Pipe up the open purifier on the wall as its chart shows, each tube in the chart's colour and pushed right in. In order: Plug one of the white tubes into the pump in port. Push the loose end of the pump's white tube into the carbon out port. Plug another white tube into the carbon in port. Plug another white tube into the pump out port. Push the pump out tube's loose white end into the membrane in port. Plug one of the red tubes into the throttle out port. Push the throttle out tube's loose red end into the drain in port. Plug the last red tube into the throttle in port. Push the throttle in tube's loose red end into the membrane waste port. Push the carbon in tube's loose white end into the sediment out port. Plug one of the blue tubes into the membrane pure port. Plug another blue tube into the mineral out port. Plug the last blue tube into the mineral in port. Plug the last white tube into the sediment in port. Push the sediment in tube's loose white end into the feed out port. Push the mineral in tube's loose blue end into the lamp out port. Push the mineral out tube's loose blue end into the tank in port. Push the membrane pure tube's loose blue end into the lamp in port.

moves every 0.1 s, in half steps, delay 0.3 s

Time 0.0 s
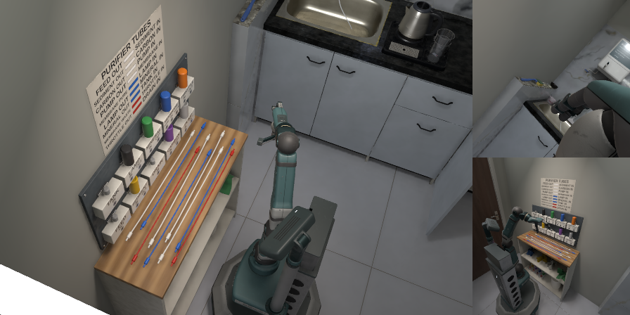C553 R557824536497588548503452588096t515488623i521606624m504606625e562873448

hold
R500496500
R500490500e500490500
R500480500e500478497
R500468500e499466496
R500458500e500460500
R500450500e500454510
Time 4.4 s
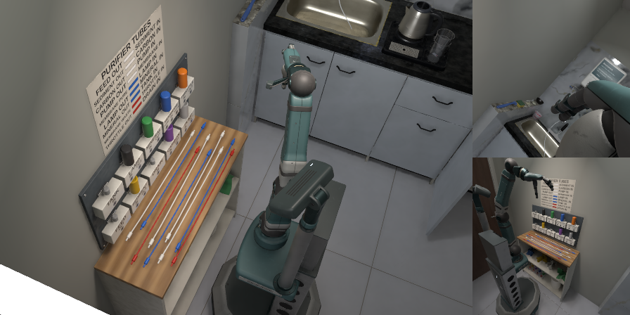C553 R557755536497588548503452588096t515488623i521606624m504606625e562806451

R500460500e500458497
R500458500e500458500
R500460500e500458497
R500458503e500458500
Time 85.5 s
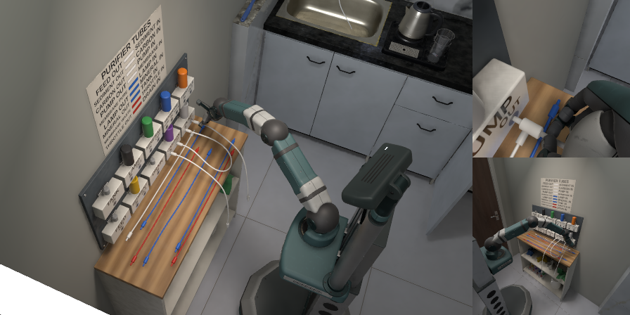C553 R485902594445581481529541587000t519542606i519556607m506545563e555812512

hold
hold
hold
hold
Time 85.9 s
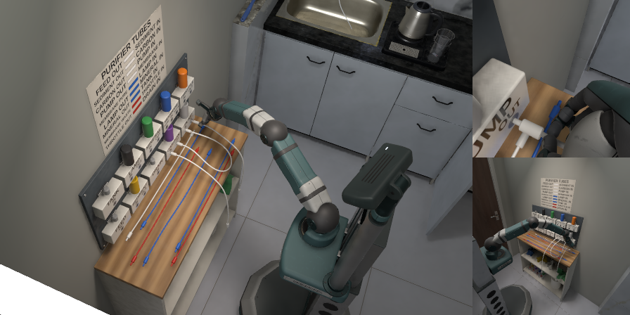C553 R484903595445581481529540587000t519542606i519556607m506545563e554813513

hold
hold
R492500503
R491500505t501515490i502486492
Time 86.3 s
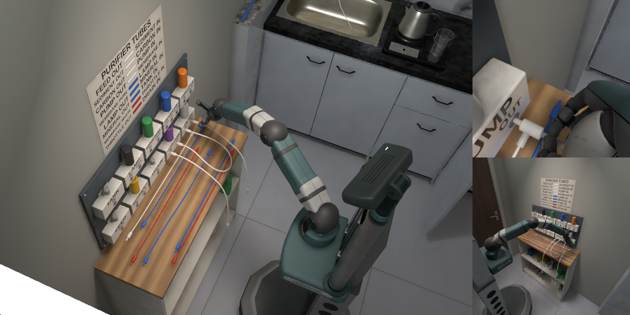C553 R484903595445581481530540587000t519542606i519556607m506545563e554813513

R487500506
R487500506i502486492
R485498507
R482500506500500500500
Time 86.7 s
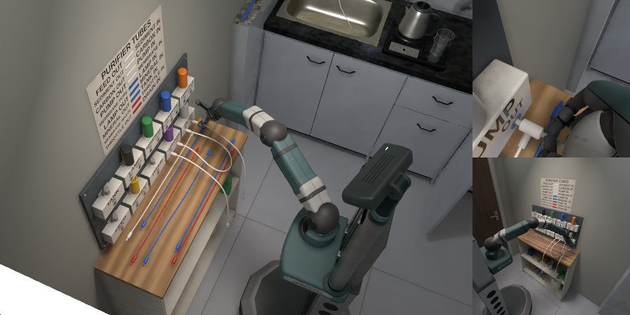C553 R483903595444581481529540587000t519542606i519556607m506545563e554814513

R481500508i502487492
R479500509
R476500509500498500500
R479502509
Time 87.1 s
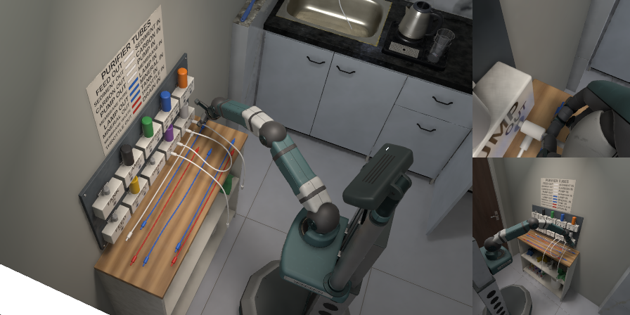C553 R482903595444581481530541586000t519542606i520556607m506545563e553816513

R481498508t501514491
hold
hold
hold
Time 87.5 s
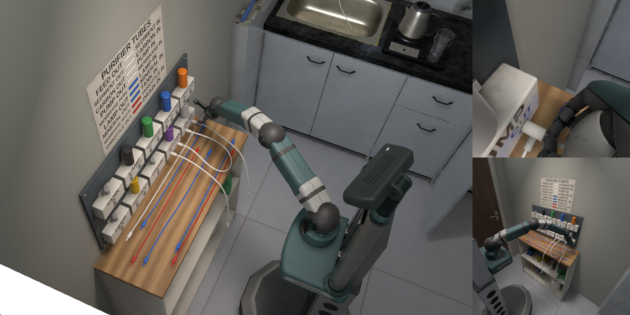C553 R481903596444581480530541586000t519542606i519556606m506545563e552818514

R488500507500500500500
R495498504t500508495i501492496m500500503
R504494505500500500500t499498499i500500499m500500506
R509488505500502500500t499491501i499505501m500499510
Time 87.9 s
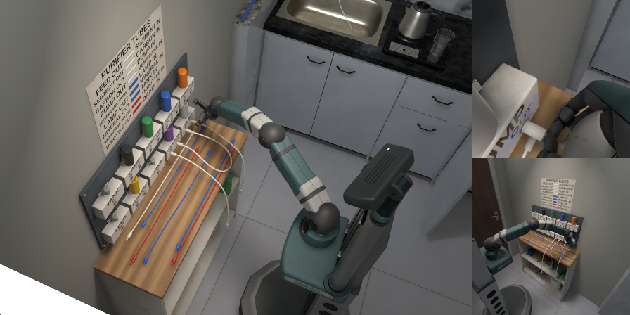C553 R481903596444581480530541586000t519542605i519556606m506545563e552818514

R515478506t499490501i499506501
R531470501498500497500t500491501i499506501
R565460482497496492500t500494501i500505501m500500502
R594460461494492487500t500497500i500503500
